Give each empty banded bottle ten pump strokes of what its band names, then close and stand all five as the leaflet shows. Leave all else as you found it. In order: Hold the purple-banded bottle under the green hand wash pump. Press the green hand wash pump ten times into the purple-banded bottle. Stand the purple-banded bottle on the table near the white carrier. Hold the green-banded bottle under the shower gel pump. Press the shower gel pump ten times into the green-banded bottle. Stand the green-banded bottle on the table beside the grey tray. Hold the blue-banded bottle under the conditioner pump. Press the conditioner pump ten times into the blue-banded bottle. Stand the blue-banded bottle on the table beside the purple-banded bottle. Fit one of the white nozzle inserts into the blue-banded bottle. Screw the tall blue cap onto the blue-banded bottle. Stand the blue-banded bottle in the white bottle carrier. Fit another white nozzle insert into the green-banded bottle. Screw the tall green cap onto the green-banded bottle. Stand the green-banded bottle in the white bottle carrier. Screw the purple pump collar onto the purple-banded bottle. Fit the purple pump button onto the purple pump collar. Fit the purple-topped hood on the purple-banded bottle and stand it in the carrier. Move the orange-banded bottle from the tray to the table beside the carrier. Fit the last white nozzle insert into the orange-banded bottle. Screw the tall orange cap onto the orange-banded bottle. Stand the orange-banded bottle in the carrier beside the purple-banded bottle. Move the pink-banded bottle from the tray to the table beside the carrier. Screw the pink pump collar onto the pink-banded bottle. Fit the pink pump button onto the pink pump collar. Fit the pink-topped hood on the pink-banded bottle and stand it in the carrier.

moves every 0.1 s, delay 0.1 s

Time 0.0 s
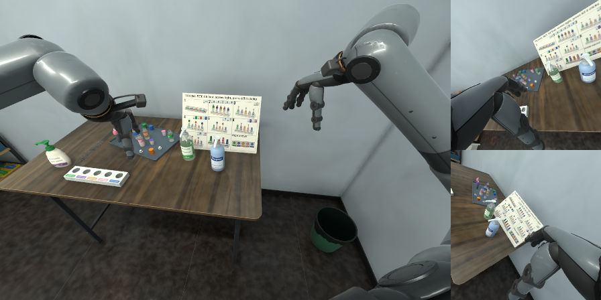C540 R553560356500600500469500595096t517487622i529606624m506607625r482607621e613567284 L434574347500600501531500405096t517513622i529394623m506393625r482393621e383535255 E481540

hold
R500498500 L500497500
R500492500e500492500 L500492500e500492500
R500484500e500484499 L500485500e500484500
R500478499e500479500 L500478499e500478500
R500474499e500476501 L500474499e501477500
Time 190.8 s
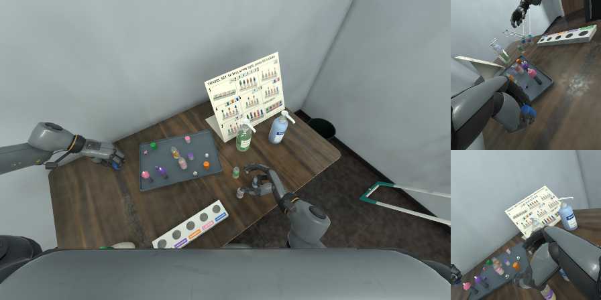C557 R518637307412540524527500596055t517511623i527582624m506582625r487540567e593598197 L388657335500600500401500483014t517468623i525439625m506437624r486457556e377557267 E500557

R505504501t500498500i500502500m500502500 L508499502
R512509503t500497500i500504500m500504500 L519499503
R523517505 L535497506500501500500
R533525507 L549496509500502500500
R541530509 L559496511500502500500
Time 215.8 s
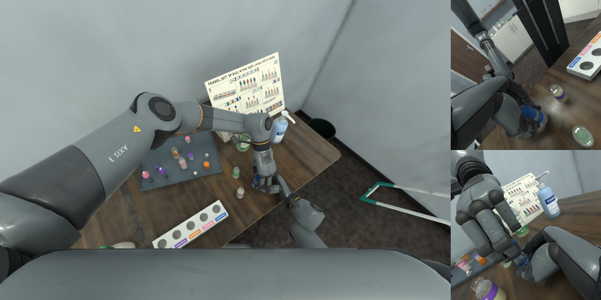C557 R534672319412540524527500596022t516525624i525563626m506563625r486543557e582611209 L532657320500600502466498594037t517480623i526427624m506427625r487460562e463565308 E500557

L501501499500483500500t500499500i500503501
L501501499500470500500
L501500499500458500500r500500501
L500500499500451500500
L501499499501449499500
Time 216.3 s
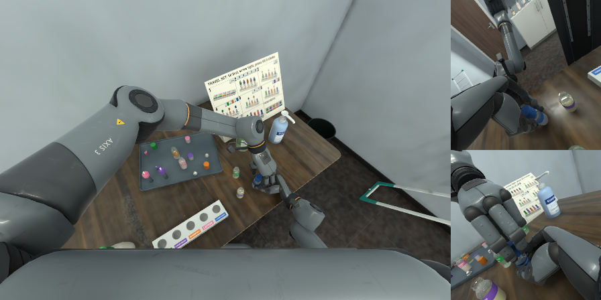C557 R534672319412540524527500596022t516525624i525563626m506563625r486543557e581611209 L533658319498600502430497572036t517479624i526427625m506428624r487460566e452562311 E500557

L502499499501449499500
L503499499500449499500
L504499499500449499500
L504499500500450500500e543458497
L501500502501453500500i500501500e538472495
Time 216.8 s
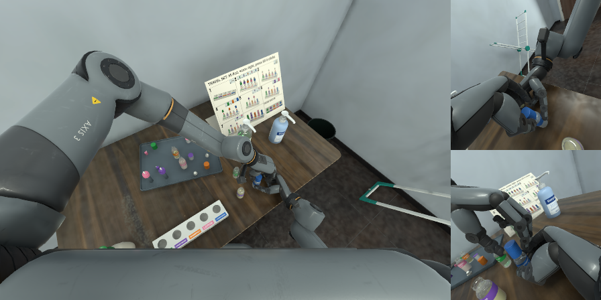C557 R534672319412541524527500596022t516525624i525563626m506563625r486543557e582611209 L535657319498600499401498483035t517479624i526427625m506428624r487460567e450546313 E500557

L498501503501461501500t501491499i500505499m500504499r500500499e518492497
L497501502501474501500t500499500i500503500m500501500r500501500e506504499
L497502500501488501500t500496500i500505500m500504500r500500501
Lt500502500i500504500m500504500r500500501
Li499505500
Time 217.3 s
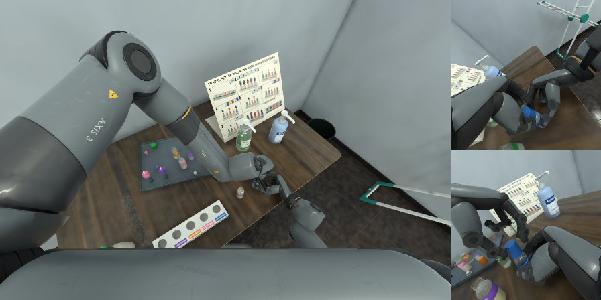C557 R534672319412541524527500596022t516525624i525563626m506563625r486543557e582612209 L534657319498600498429498430029t517476623i526431625m506430624r487460567e460541312 E500557

Li500505500m500504500
Li500505500m500504500
Li499505500m500504500
Li500505500m500504500
Li499505500m500504500
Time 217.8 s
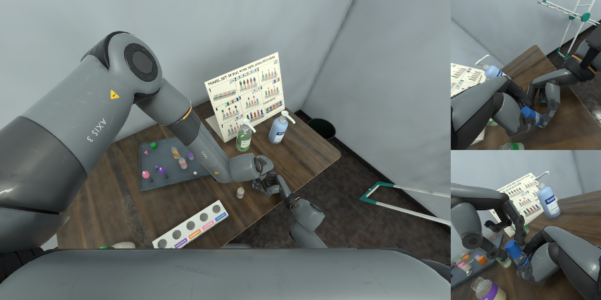C557 R534672319412540524527500596022t516525624i525563626m506563625r486543557e582611209 L534658319498600499429498430023t517477623i525439625m506437624r487460567e460541312 E500557

Li499506500m500502500
Li499506500m500499500
Lt500492499i500504498m500503499r500500499
Lt501480496i499509496m500509497r500500497
hold
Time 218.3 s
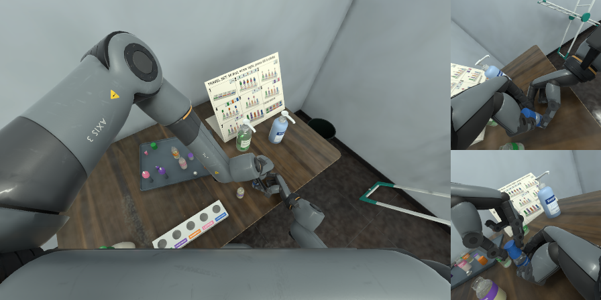C557 R534672319412540524526500596022t516525624i525563626m506563625r486543557e581612209 L534657319498600499429498430018t517477623i524445625m506439624r487460567e460541312 E500557

L500500500500505500500t502482495i499508496m500509496r500500497e491504502
L500500500500517500500t502480493i499510495m500511494r500500497e480509504
L499500500500530500500t502476492i499511495m500513493r500500497
L498500500499542499500t502474491i499512495m500515493r500500497
L498500500499549499500t502471489i499513494m500516492r500500497
